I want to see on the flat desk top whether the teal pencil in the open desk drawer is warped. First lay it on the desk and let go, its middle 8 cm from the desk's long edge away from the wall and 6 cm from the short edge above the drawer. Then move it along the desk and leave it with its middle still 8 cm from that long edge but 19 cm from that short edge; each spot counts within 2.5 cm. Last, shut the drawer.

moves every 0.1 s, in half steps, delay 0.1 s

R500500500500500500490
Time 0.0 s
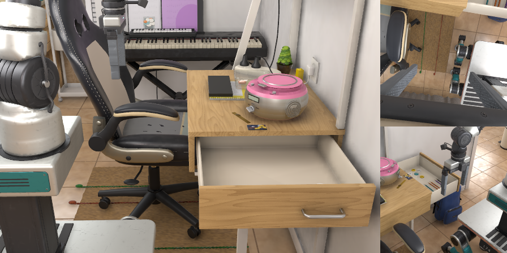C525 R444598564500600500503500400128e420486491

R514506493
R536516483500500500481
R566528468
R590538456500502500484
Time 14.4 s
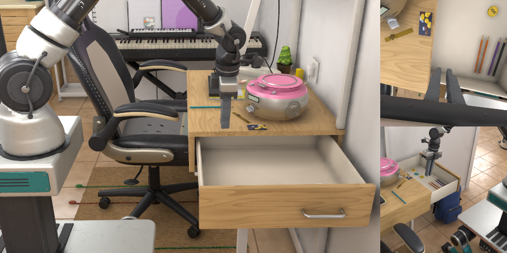C525 R525632536500598519502519402013e466506490

R550500368520500501500
R551502369520500501491e527514398
R553500369523500500500e527520399
R553500369521500499500e526528401
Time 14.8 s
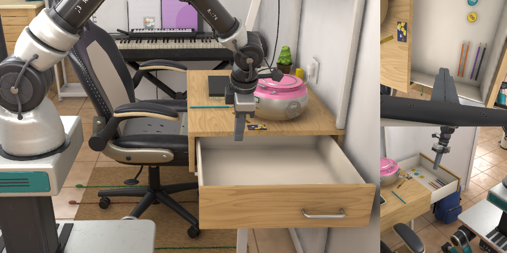C525 R533632514499595531502531405000e471506472

R553500369521500499500e526534403
R551502371518500501500e525542407
R551504369516500500500
R551510371515500500500
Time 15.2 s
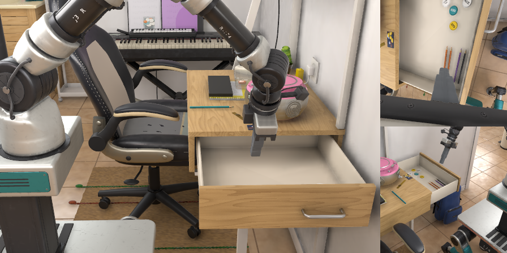C525 R542632492499591542502542409000e476512456

R548534382512500501500
R541566401510500501500
R527602439
R513620474
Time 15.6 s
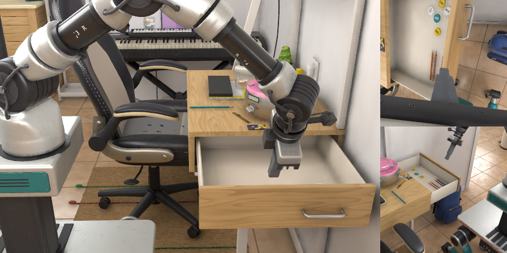C525 R550637472498587549502549413000e481523443

R503608513
R501578535
R501542535
hold
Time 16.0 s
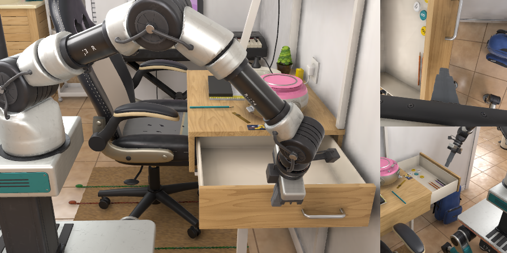C525 R552655471498586550502550414000e487535440

hold
hold
hold
R499500512
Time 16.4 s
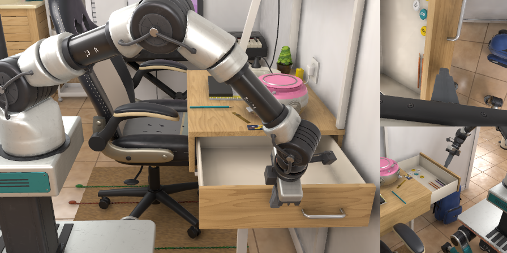C525 R552657473499587550502550413000e488536441

R500500525
R498500539
R499500549
R499500566
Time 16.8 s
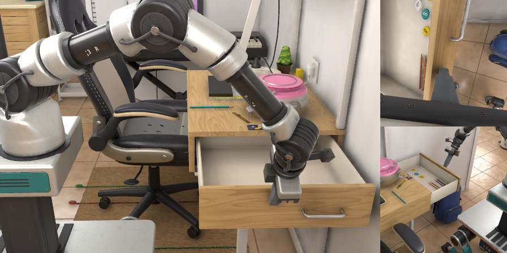C525 R552657476499587550502550413000e488536442

R498500593
R498500609
R497500619
R498500626
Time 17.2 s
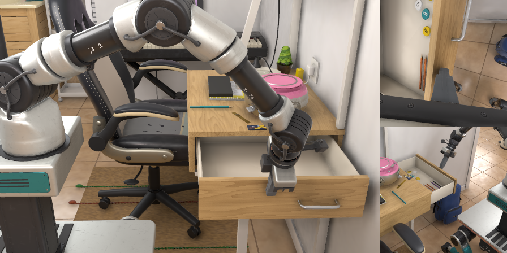C525 R552657489499587549502549413000e490534448

R497500628
R497500628
R497500628
R497500628
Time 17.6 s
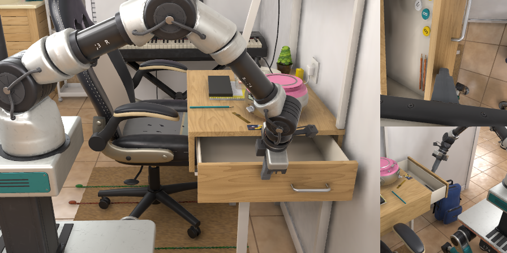C525 R551657509499587549502549413000e491534459

R499500628
R500500626
R498498624
R499498614
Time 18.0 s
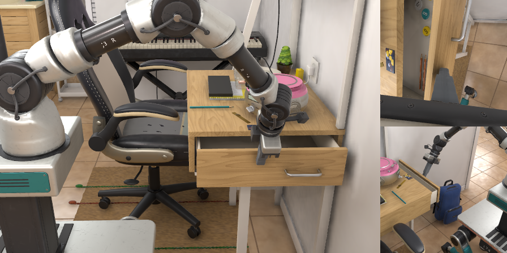C525 R551657529498587549502549413000e492535470

R499498599
R501498575
R501498552
R501498535
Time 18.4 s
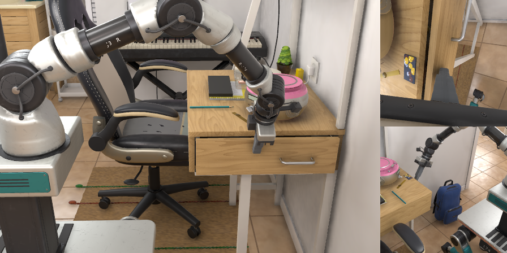C525 R550657546498587549502549413000e492538481

R501498527
R501498519
hold
hold
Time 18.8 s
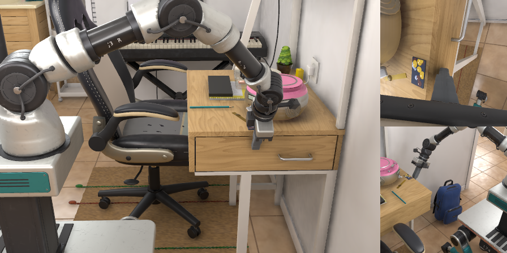C525 R550657551499587549502549413000e492539484

R500494484
R502486461502502501540
R502470430502502501540
R502452414500500500540
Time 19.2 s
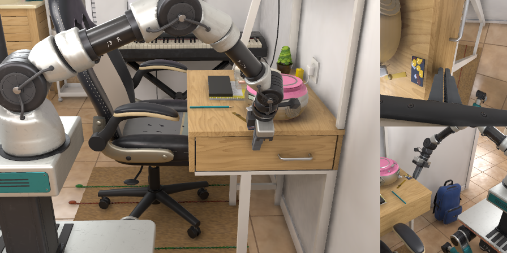C525 R550656548499587550502550413015e492538483

R502432416500500500540
R501420426500500500540
R500424444500500500540
R501438459500498500540
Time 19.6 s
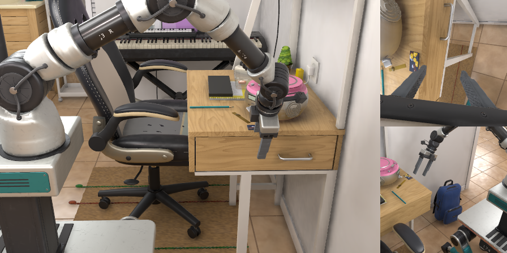C525 R551645535500587550502550414095e489529474

R500464477499498502523
R501484488
hold
hold
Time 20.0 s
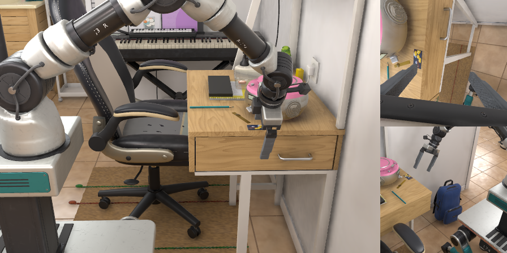C525 R551638531499587550502550413128e486524471

hold
hold
hold
hold
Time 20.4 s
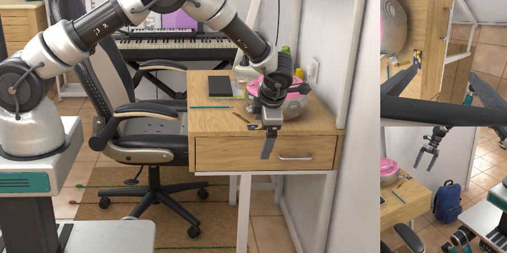C525 R551638530499587550502550413128e486524471

hold
hold
hold
hold
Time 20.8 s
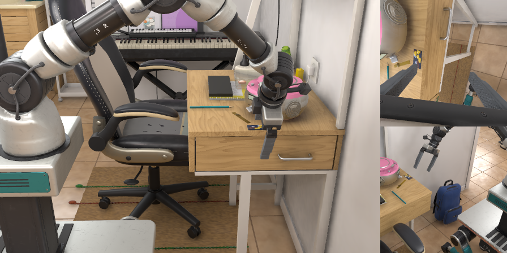C525 R551638530499587550502550413128e486524471

done
